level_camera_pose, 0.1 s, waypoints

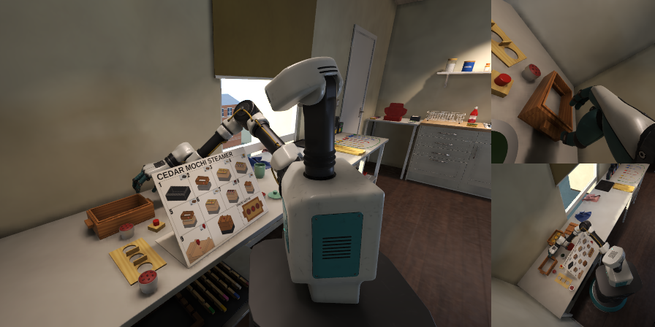R -408 419 831, -49 87 -3, -64 -37 -68, 55, tips 15 12 125, 23 81 126, 6 82 125, -10 41 66, -21 39 59. Base. Camera 1399, 0 34 94, 100 -1 0
R398605458451587497436463432055t500500500i500500500m500500500r500500500l500500500 B500500500

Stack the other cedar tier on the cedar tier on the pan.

R398615458451587498437463432055m500501500
